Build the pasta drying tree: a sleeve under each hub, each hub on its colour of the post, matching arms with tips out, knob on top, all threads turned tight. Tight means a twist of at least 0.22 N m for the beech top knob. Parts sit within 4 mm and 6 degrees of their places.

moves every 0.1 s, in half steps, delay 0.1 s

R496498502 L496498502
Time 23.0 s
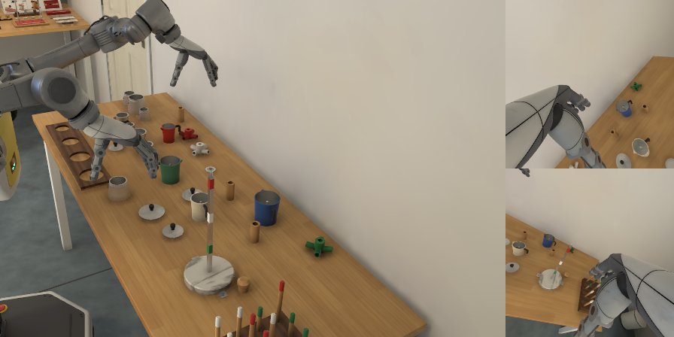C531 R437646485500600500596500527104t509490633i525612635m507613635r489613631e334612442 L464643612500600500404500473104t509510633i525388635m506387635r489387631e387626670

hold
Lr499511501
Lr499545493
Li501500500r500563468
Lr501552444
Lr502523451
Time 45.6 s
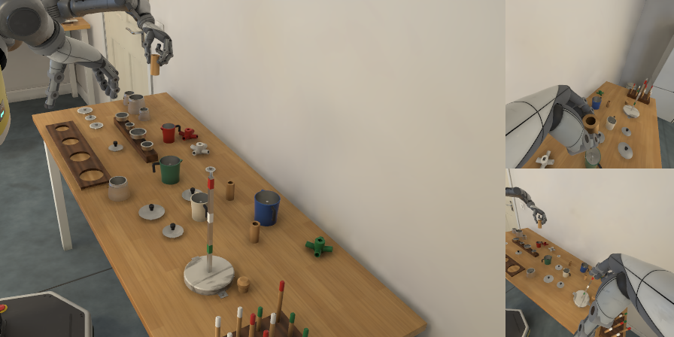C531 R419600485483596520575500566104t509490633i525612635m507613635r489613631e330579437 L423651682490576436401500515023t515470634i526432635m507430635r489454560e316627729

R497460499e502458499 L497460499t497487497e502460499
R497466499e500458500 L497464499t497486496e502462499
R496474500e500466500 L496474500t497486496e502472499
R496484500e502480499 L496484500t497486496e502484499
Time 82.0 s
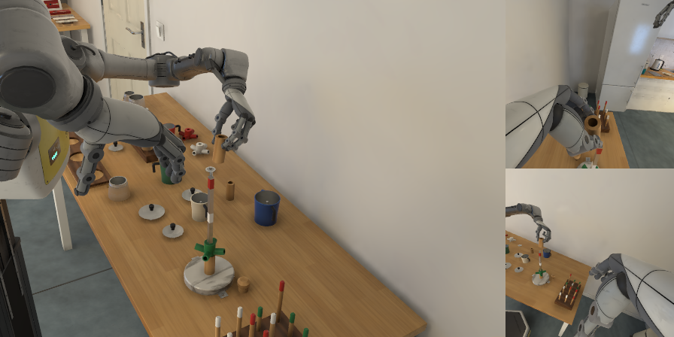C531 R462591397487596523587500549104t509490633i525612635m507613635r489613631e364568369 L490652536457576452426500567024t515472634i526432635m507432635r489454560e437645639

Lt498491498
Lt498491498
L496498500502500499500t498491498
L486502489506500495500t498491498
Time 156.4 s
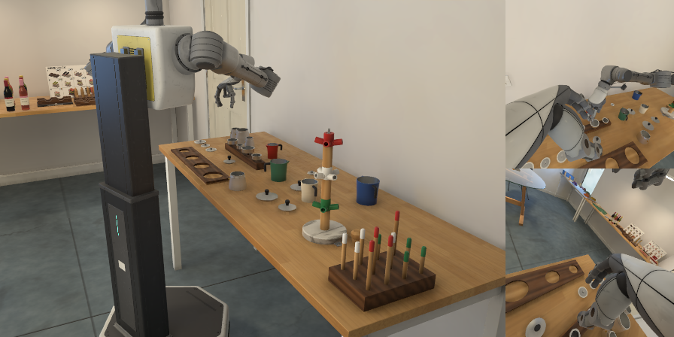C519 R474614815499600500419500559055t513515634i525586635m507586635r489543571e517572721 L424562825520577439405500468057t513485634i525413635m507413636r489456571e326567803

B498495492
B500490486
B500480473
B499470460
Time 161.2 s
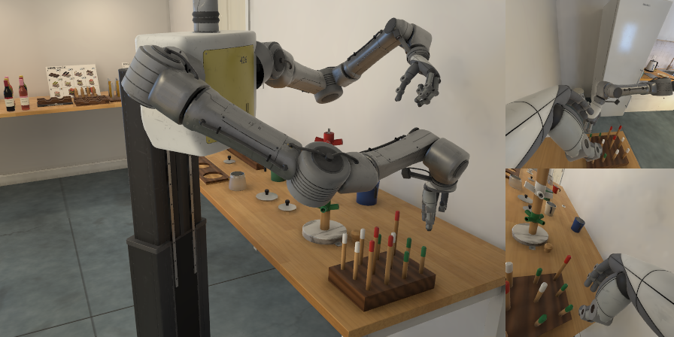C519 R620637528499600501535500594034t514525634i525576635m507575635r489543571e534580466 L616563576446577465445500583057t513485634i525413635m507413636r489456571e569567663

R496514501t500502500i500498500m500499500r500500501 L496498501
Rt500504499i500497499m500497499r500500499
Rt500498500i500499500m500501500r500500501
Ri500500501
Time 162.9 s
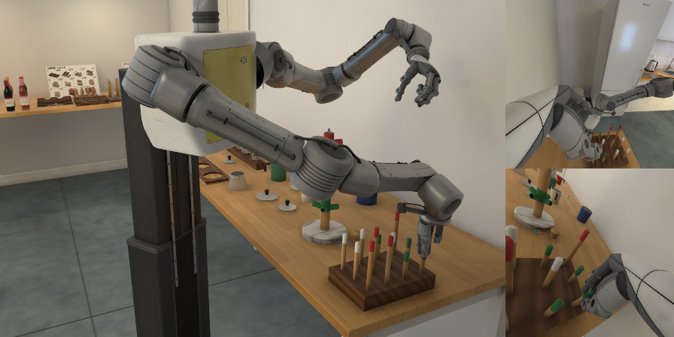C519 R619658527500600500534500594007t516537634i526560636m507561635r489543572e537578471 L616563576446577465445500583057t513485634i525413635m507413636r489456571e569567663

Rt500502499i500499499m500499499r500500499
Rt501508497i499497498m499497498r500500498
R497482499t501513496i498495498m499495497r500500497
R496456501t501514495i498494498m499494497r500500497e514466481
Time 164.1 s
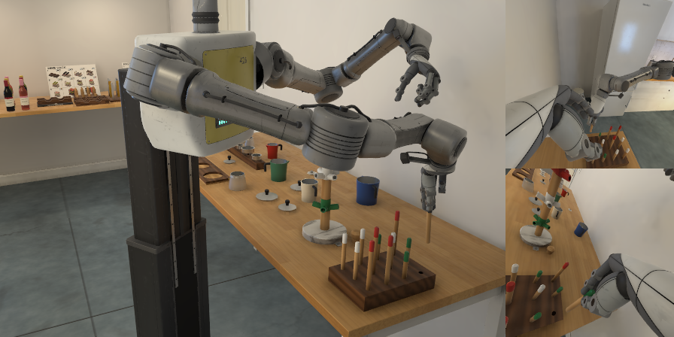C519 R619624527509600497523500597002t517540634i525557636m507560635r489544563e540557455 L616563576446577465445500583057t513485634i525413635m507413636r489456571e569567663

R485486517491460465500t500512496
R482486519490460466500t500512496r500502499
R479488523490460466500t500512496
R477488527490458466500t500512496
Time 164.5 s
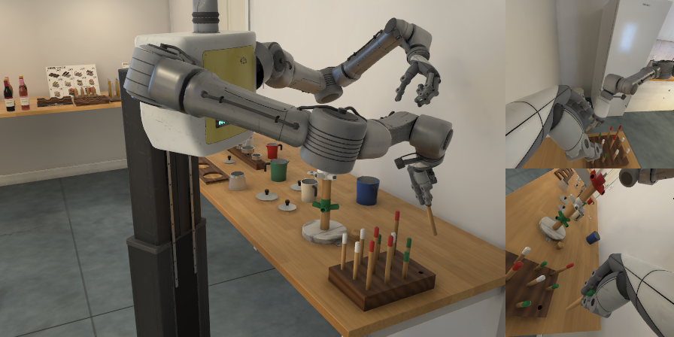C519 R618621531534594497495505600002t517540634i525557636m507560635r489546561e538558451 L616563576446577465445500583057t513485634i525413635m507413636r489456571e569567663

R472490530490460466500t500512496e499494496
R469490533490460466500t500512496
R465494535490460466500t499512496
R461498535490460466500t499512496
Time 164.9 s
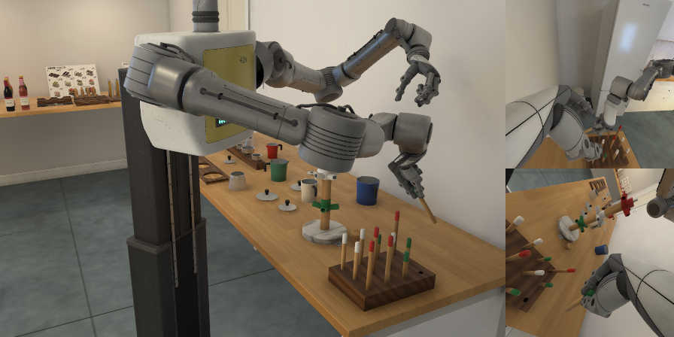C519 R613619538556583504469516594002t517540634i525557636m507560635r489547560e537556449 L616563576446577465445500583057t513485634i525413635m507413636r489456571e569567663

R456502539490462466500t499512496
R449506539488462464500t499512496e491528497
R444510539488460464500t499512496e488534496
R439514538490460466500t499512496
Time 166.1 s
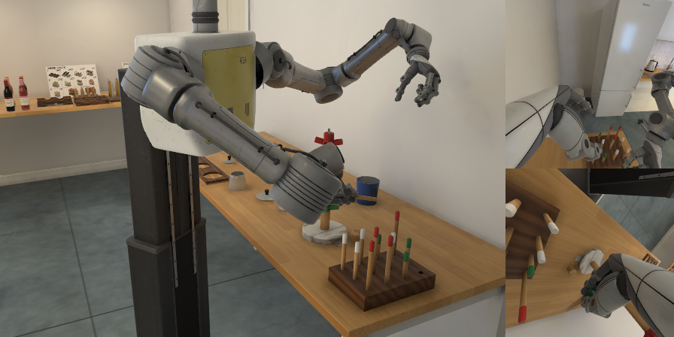C519 R573633562578532553443571541002t517540634i525557636m507560635r489547560e526579445 L616563576446577465445500583057t513485634i525413635m507413636r489456571e569567663

R401570520494460466500t498512496
R405574520494460466500t498512496e445566500
R421570519496462469500t498512496
R444558518498464472500t498512496
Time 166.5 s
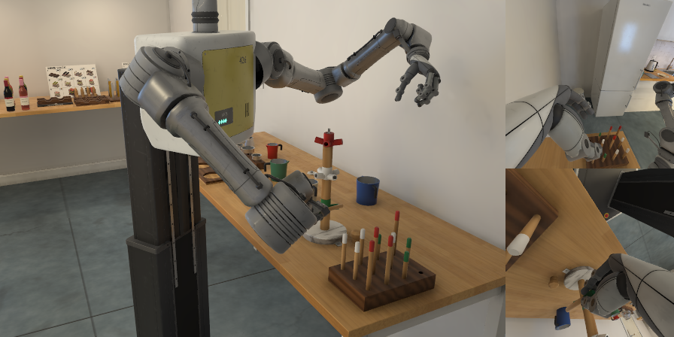C519 R554647567566516573454586522002t517540634i525557636m507560635r489547560e515593445 L616563576446577465445500583057t513485634i525413635m507413636r489456571e569567663

R468540514498472479500t498512496
R486524512501480487500t498512496
R496512508500488493500t498512496
Rt498512496
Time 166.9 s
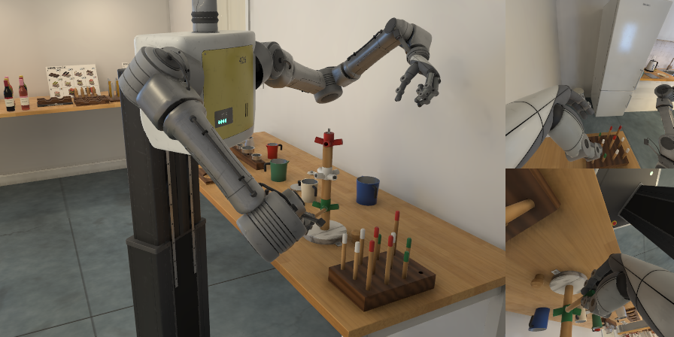C519 R547654570554508584462591515002t517540634i525557636m507560635r489547560e511598446 L616563576446577465445500583057t513485634i525413635m507413636r489456571e569567663

Rt498511496
Rt498511496
Rt497511496
Rt497512496
Rt497512496
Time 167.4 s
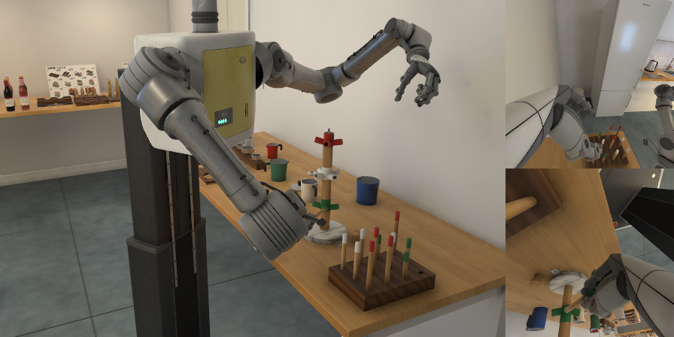C519 R547655570553508585463592514002t517540634i525557635m507559635r489547560e512597446 L616563576446577465445500583057t513485634i525413635m507413636r489456571e569567663

R500498500t497512496
Rt497512496
Rt497512496
Rt497512496
Rt497511496
Rr499498500
Rt502511497m500495498
Ri499494497
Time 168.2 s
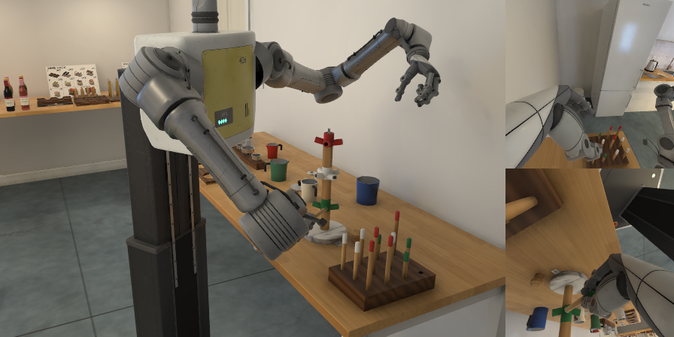C519 R548654570553508585463592514003t517540634i525557635m507559635r489546560e512597446 L616563576446577465445500583057t513485634i525413635m507413636r489456571e569567663

Rr500499501
hold
Rr501499501
hold
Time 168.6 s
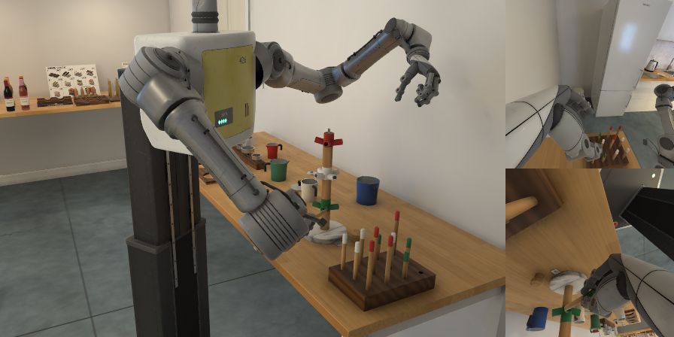C519 R548654570553508585463592514002t517540634i526557635m507560635r489544562e512597446 L616563576446577465445500583057t513485634i525413635m507413636r489456571e569567663

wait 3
R499500506500496500500
R501502512499492503500
R500502514499490503500
R500502514499490503500
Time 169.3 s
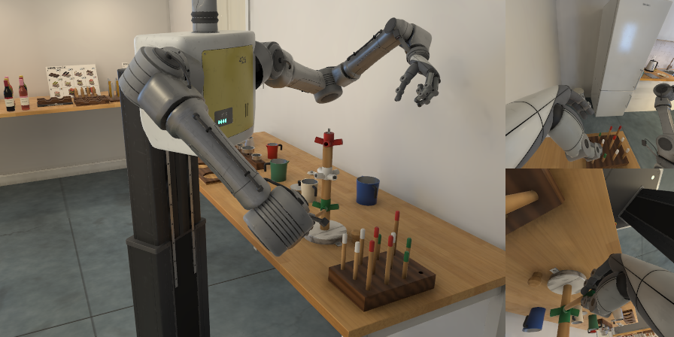C519 R548655572550509586461591513002t517540634i526557635m507560635r489544562e515596448 L615563576446577465445500583057t513485634i525413635m507413636r489456571e569567663

R501502512
R499500510
R498500508498498501500
R502498506497494502500
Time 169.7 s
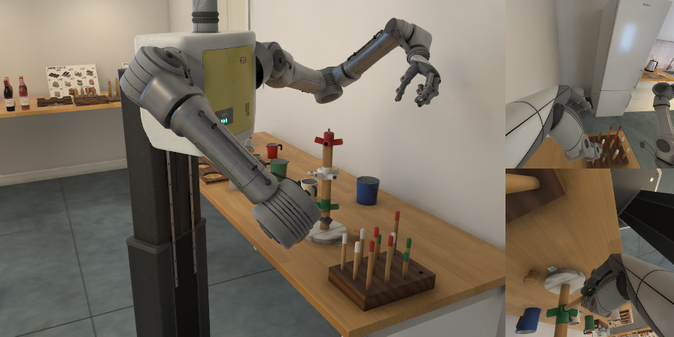C519 R548656575547510588460591511002t517540634i526557635m507560635r489544562e518593450 L616563576446577465445500583057t513485634i525413635m507413636r489456571e569567663

R513494501493486504500
R522486497490478507500
R528484496489474509500
R525486498489478509500
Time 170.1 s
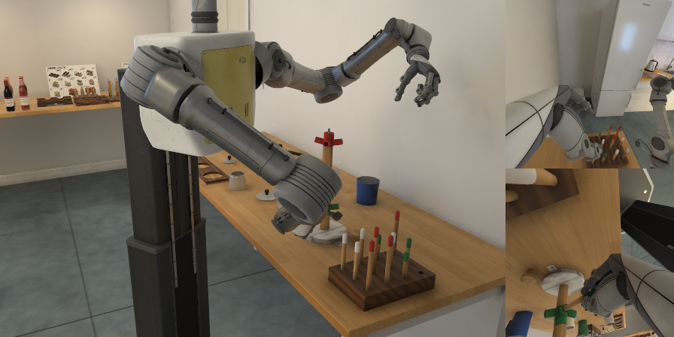C519 R551654575536516592456590502002t517540634i526557635m507560636r489544562e529582454 L616563576446577465445500583057t513485634i525413635m507413636r489456571e569567663

R515490497493486504500
R502494499
hold
hold
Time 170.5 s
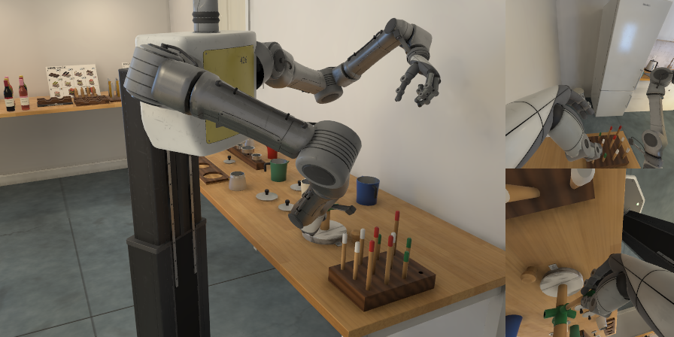C519 R554653575528520594453588495002t517540634i526557635m507560636r489544562e538568461 L616563576446577465445500583057t513485634i525413635m507413636r489456571e569567663

hold
hold
R505502511
R509502521498498501500
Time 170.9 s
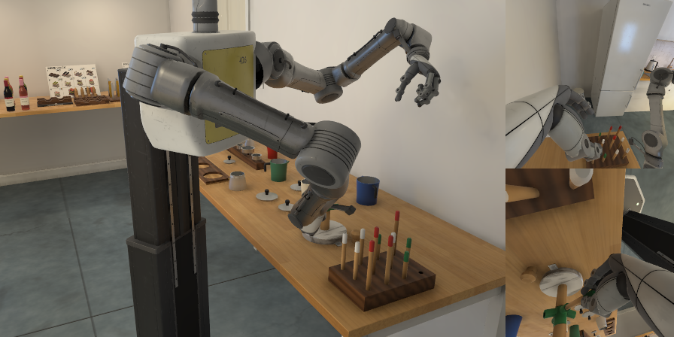C519 R554653575528520594453588495002t517540634i526557635m507560636r489544562e538568461 L616563576446577465445500583057t513485634i525413635m507413636r489456571e569567663

R508502523
R505502518
R499500510
hold
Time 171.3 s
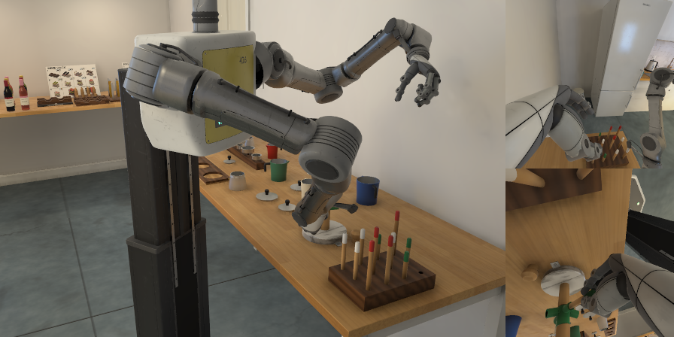C519 R556654579527521594453588494002t517540634i526556635m507560635r489544562e540567466 L615563576446577465445500583057t513485634i525413635m507413636r489456571e569567663

R500500507
hold
Rt502508498i499496499m500496499r500499501 Lt500498500i500502500m500502500
Rt501503499i500499499m500499499r500499500 Lt501495500i500505500m500506500
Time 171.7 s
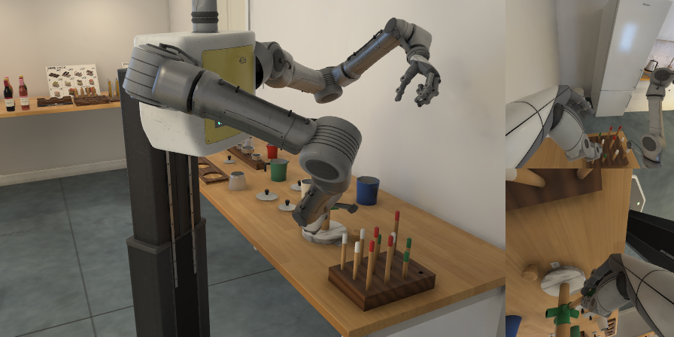C519 R556654579527521594453588494002t517540634i526556634m507560635r489544562e540567466 L615563576446577465445500583056t513485634i525413635m507413636r489456571e569567663

Rt500499500i500501500m500501500r500501500 Lt501492500i500508500m500509500
Rr500501499 Lt502490500i500510500m500510500
Ri500501500m500501500 Lt501496500i500505500m500506500
Rt500500499i500501500 Lt501497500i500505500m500505500
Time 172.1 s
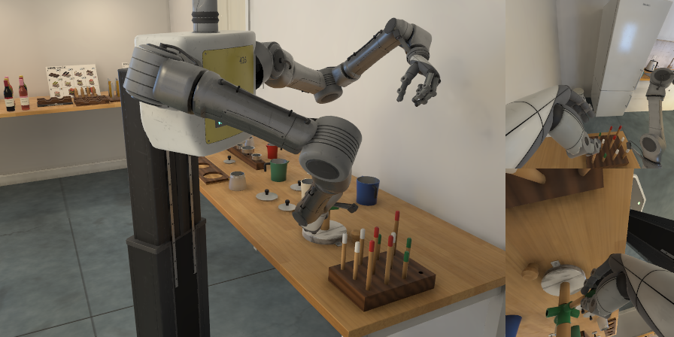C519 R556654580526521594453588494006t516538634i526557635m507561635r489544561e541567467 L616563576446577465445500583037t514476634i525423635m507423636r489456571e569567663

Rt500498500i500503500m500503500 Lt501497500
Rt499493500i501510500m500508500r500499503 Lt500496499m500503499
Rt498490500i500515500m500511499r500499506 Lt500499500m500500499
Ri499512501m500509500r500500507 Lt500499500m500500499
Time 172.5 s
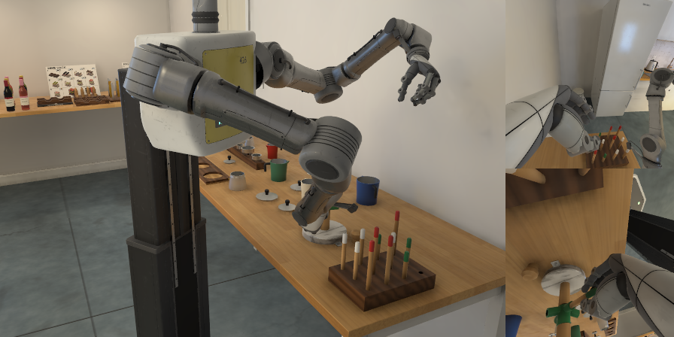C519 R556654580527521594453588494016t516534634i527564635m507567635r489543563e541567467 L616563576446577465445500583030t515473634i525426635m507427635r489456571e569567663

R497498499r500500506 Lm500499500
Rt500499500r500500504
R494498494 L496496498501500497500
R486494471 L497490495502504489500
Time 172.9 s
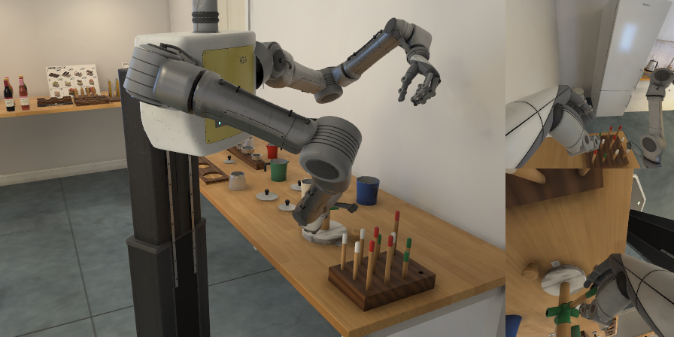C519 R556654580527521594453588494030t515528634i526574636m507574635r489543570e541567467 L616563576446577465445500583030t515473634i525426635m507426635r489456571e569567663

R478488445501500497500 L497482492503508476500
R474484436504506485500 L505472482507514464500
R478480438509514470500 L512462471511516455500
R486470439509522456500r500500501 L520456461513518451500
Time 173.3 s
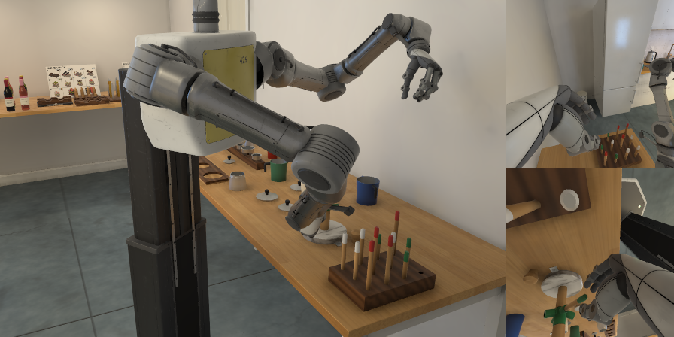C519 R552652570531518594459591496030t515528634i526574636m507574635r489543571e536569456 L618560574460587471451506587030t515473634i525426635m507426635r489456571e571565662

R497456435509526448500e363610401 L527456453513520451500
R506438422507526445500e353592408 L533458449514520452500
R512428406505526446500 L536464442517520453500
R514418395503526450500 L536470438518522452500
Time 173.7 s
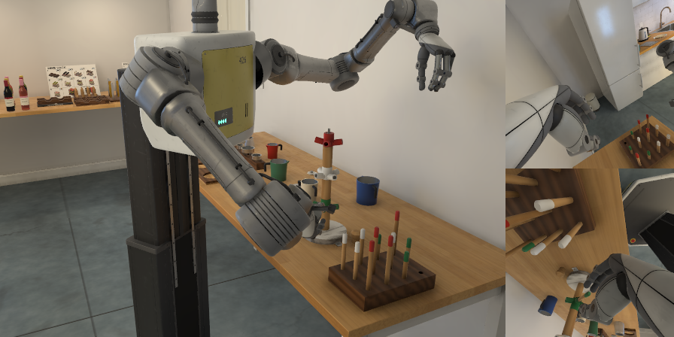C519 R554641554549499587493600505030t515528634i525573636m507574635r489543572e511588434 L625552565489598485467510594030t515473634i525426635m507426635r489456571e581555656

R513416389502524456500 L533478435520522453500
R514412387500522460500 L531488434522524457500
R513414389499520462500 L525500436524524460500
R510414388497518466500 L517514438528526462500
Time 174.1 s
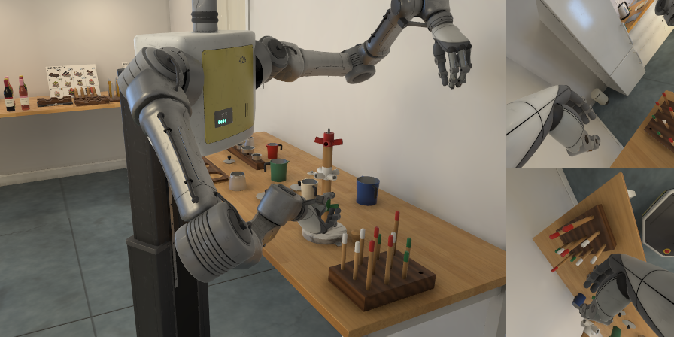C519 R558623532559483579523597503030t515528634i525573636m507574635r489543572e487591419 L634548553518598500486502599030t515473634i525426635m507426635r489456571e592547645

R509414386495518467500 L506528443529528464500
R506412386495518470500 L496544450531530467500
R503412385493516471500 L488556457534532472500
R502414384492516474500 L477568465535534477500
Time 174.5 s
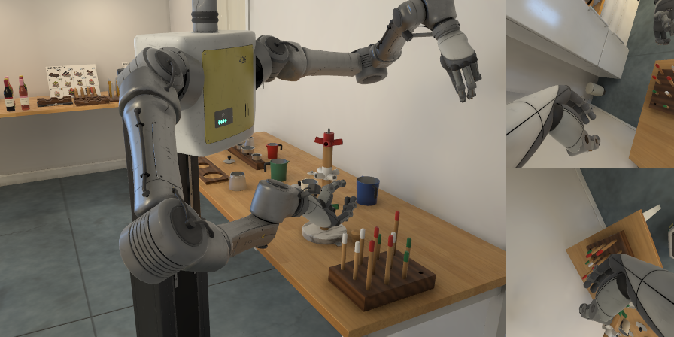C519 R560606508564474572543590495030t515528634i525573636m507574635r489543572e469584408 L637555542542589515504481598030t515473634i525426635m507426635r489456571e599546633

R500416385491516475500e409462474 L470578472536534481500
R498416384489516476500e409460479 L461590480537534487500
R494416382488514479500e408458484 L456596488538536492500
R490418380485514481500e408458491 L451600494538538496500
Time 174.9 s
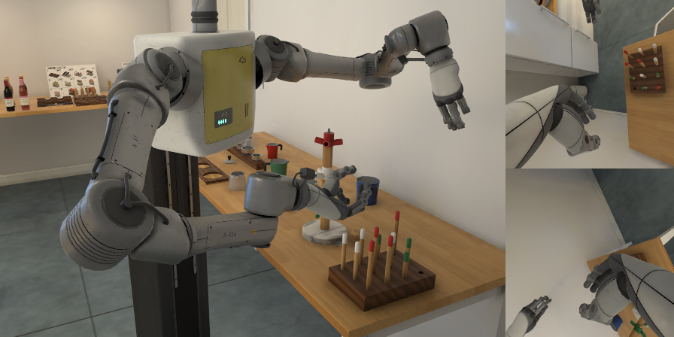C519 R561589484567468568556581483030t515528634i525573636m507574635r489543572e451574401 L632572537557578525524455586030t515473634i525426635m507426635r489456571e602550626

R485420380483514482500e408462499 L447600499537540502500
R478424380482514483500 L444600506535540506500
R474426378480514484500 L444600510533540510500
R467430378477514487500 L444598513532542515500
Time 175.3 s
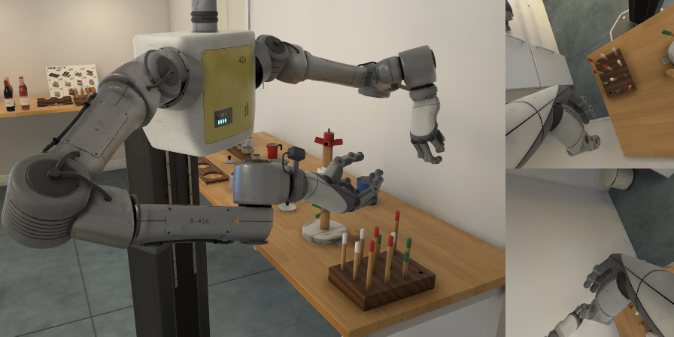C519 R558573459569469565562572468030t515528634i525573636m507574635r489543572e432564399 L622592537564572527546436562030t515473634i525426635m507426635r489456571e602557621

R459432376473512489500 L447594514529542519500
R447438377468510492500 L449590517526542521500
R438446378463510495500 L452584518523542523500e491538489
R424456385456508498500 L454578518521542524500
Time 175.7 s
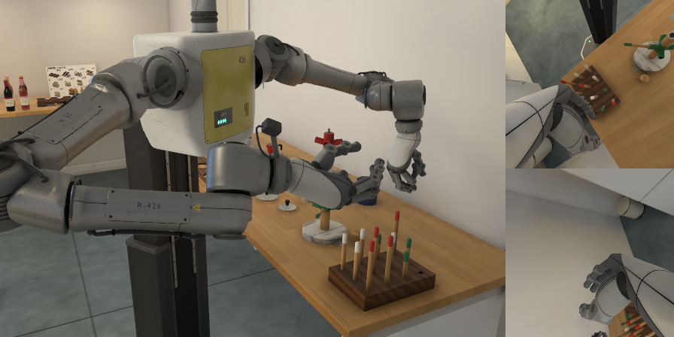C519 R549561433572479566563559449030t515528634i525573636m507574635r489543572e413560404 L611612539562575522569434530030t515473634i525426635m507426635r489456571e601564619

R412466393449504503500e423484539 L457574519518542527500
R407480410445498508500e432482538 L462568518515540531500
R409492428443494511500e439478535 L466562518514540532500
R418502449442488514500 L471556514512540533500
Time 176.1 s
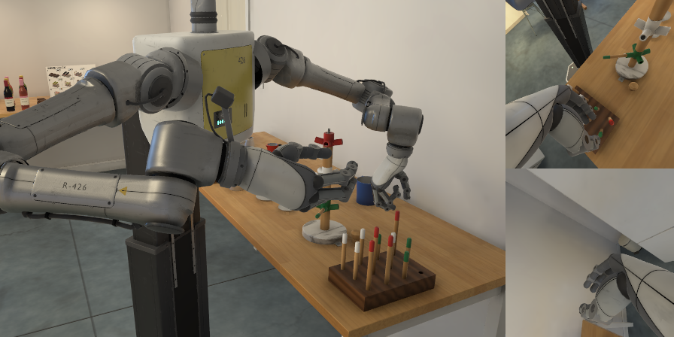C519 R532557413573507568561539431030t515528634i525573636m507574635r489543572e396555412 L602628542552584515585448499030t515473634i525426635m507426635r489456571e600570617

R426508465443484516500 L477552515509540535500
R438512479446480519500 L481544515504540536500
R446512488447478521500 L484538513503540537500
R459508496448476520500e493466500 L488532510503538537500e504502481
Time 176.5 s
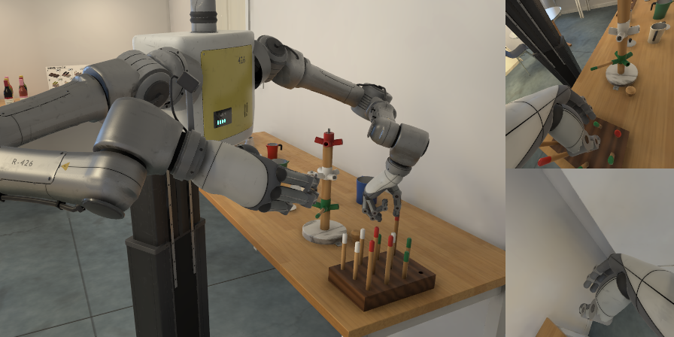C519 R518560405562542566566517427030t515528634i525573636m507574635r489543572e388551417 L597639544533594507591471471030t515473634i525426635m507426635r489456571e599573615

R468506499451474520500 L493528507500534536500e512486475
R482504502459476518500 L497520507498530533500e512486478
R491500504467480515500 L500514507497524528500
R496496505476484511500 L501508504498518523500
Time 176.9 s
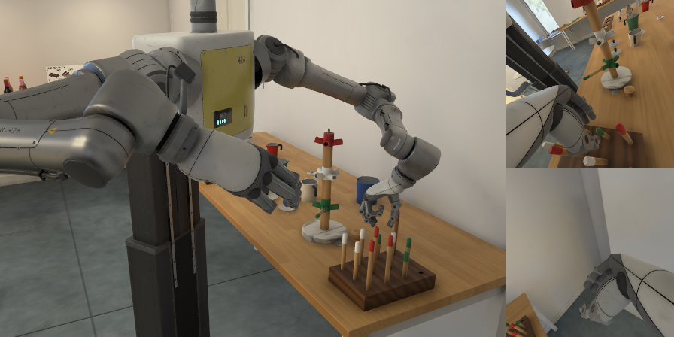C519 R511563404545569557576504435030t515528634i525573636m507574635r489543572e387544417 L594644545510600502586492450030t515473634i525426635m507426635r489456571e600572611

R497496507483488507500 L501506504498514516500e506494484
R498496504491494504500 L499502503498508508500
R498498504
hold
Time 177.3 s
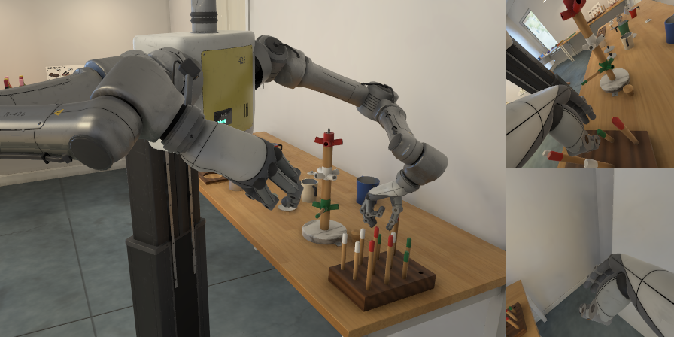C519 R511563404538577552580500440030t515528634i525573636m507574635r489543572e389541415 L594646545500600500582500443030t515473634i525426635m507426635r489456571e601571609

hold
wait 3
R500496507
L502500503
hold
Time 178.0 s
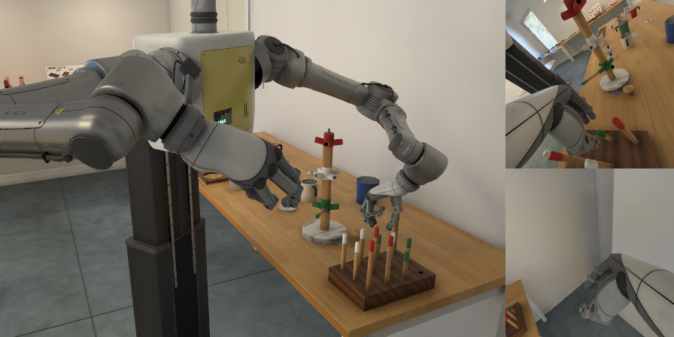C519 R511563404538577552580501440030t515528634i525573636m507574635r489543572e389540415 L594645545500600500582500443030t515473634i525426635m507426635r489456571e601571609

hold
hold
L497514502t500498500i500503500m500502500
L496530505t501495500i500505500m500504500
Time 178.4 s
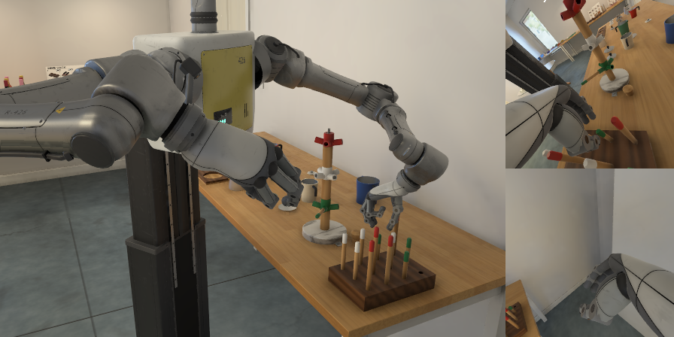C519 R511563405538577552580501440030t515528634i525573636m507574635r489543572e389540415 L595646545500600500582500443030t515473634i525426635m507426635r489456571e601571609

L496542505i500505500
R499498506 L499542506t501496500i500505500m500504500
L498538504499502498500t501497500i500505500m500504500
L499530503t501497500i500505500m500504500
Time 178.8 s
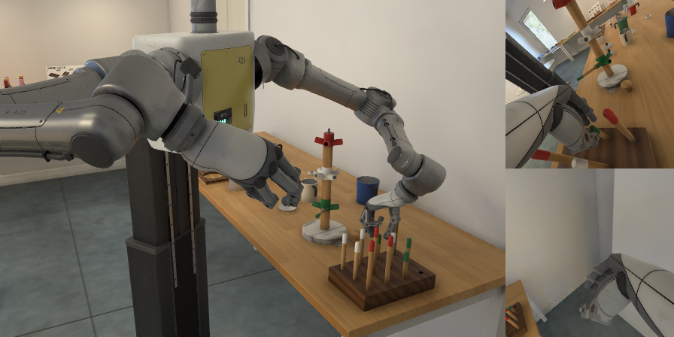C519 R511563405538577552580501440030t515528634i525573636m507574635r489543572e389540415 L594654546500600501582501443019t516467634i525433636m507431635r489456571e600575608

L498516501t501497500i500505500m500504500
L499506503t501496500i500505500m500504500
Li500506500m500504500
Lt501496501i500506500m500504501
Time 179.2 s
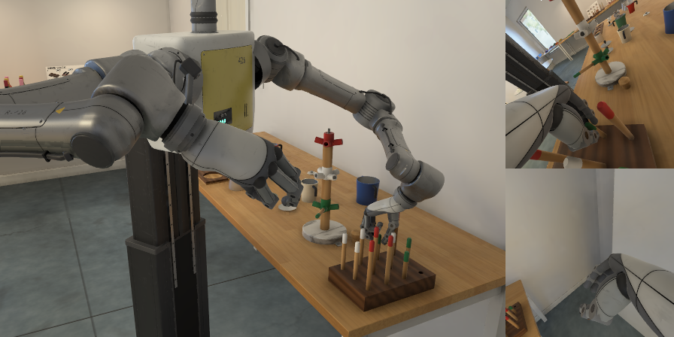C519 R511563405538577552580501440030t515528634i525573636m507574635r489543572e389540415 L594658546500600500582500442009t516463634i526439636m507436635r489456571e599578607

Lt501496500i500505499m500504500
Lt500499500i500502500m500501500
L499494503t500494498i499503499m500502498r500500499
L499472503t501489496i498505498m499505497r500500497
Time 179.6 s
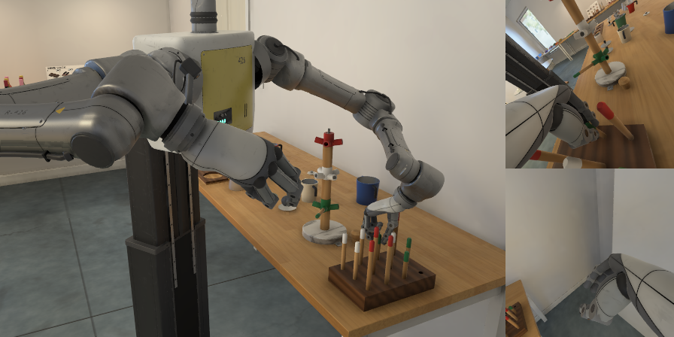C519 R511563405538577552580501440030t515528634i525573636m507574635r489543572e389540415 L594657546500600500582500442005t516462635i526443636m507438636r489456571e599578607

L498442501t501486495i498506497m499507497
L498408501t501489496i499505498m500505497r500500497e520448508
L498386501t500489496m500506497r500500497e532412505
L499376503501498502500t500489496m500507497r500500497e531406503
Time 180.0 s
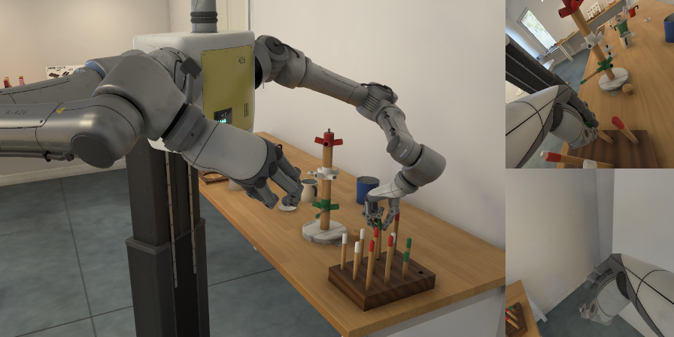C519 R511563405538577552580501440030t515528634i525573636m507574635r489543572e389540415 L594644546501600500582499442002t517459634i525445635m507438635r489456567e601572609

L499382503503494501500t500489496i499505498m499508497r500499497e522422507
L499416503508478494500t500489496r500499497e512450507
L499452506514460488500t500489496r500499497e506468506
L499474510517450486500t500490497m500509496r500499497
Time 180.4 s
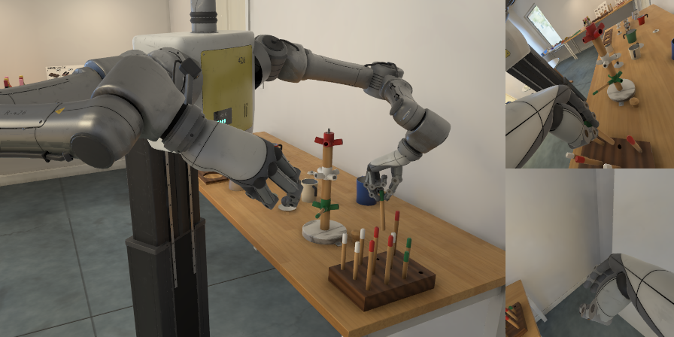C519 R511563405538577552580501440030t515528634i525573636m507574635r489543572e389540415 L594624546504600504587498451000t517458633i526446635m506438635r489455563e606556612

L503480515518450488500t500490497
L502482518519450490500t499490497i499503499r500499498
L504482521519450490500t499490496r500499499
L505486526518450491500t499490496
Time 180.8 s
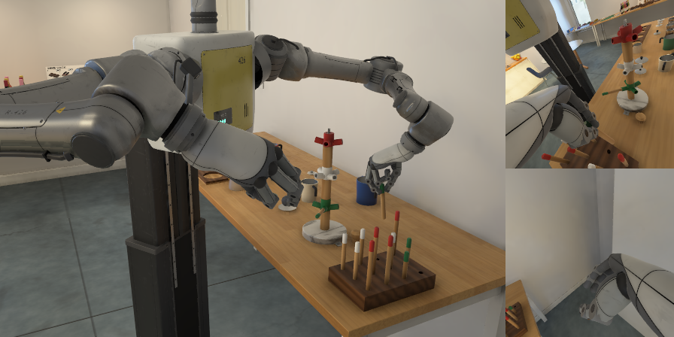C519 R511563405538577552580501440030t515528634i525573636m507574635r489543572e389540415 L595619549509598520599494484000t517458633i526447634m506438635r489454560e606552614

L505488530519450492500t499490496
L509492535521450496500t499490497i499502499
L511494538523450495500t499490497
L512498540524450496500t499490496
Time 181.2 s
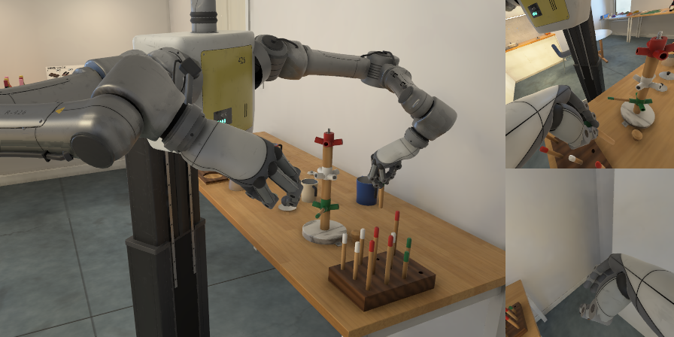C519 R511563405538577552580501440030t515528634i525573636m507574635r489543572e389540415 L596617556503593537598489519000t517458633i525447634m506438635r489454560e605548620

L513500542524452496500t499490496
L513504544525452498500t498490496
L514506546526452500500t498490497m500510495e493486522
L515510548527454501500t498490497
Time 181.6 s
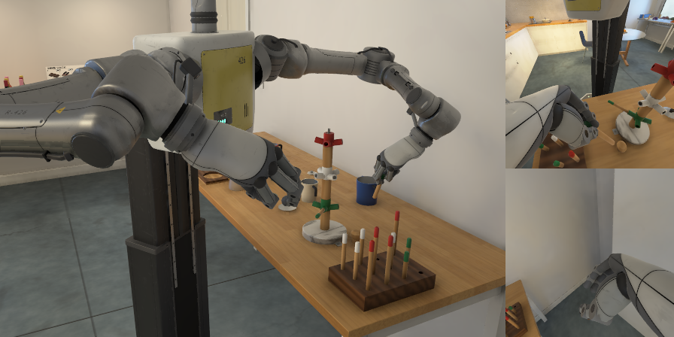C519 R511563405538577552580501440030t515528634i525573636m507574635r489543572e389540415 L598617565490585552585481549000t517458633i525447634m506438635r489454560e602546626

L518514548527454501500t498490497
L518520548528454503500t498490497m500509496
L519524550530454502500t498490497
L518528548531456503500t498490497
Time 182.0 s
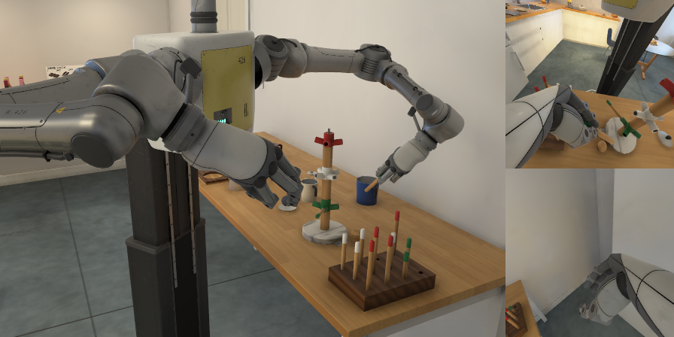C519 R511563405538577552580501440030t515528634i525573636m507574635r489543572e389540415 L601620574469573561566470569000t517458634i525447634m506438635r489454560e601544631

L518530548532458505500t497490496
L516536547535458506500t497490496
L517540544535460506500t497490496
L517546539536462507500t497490496i499501499
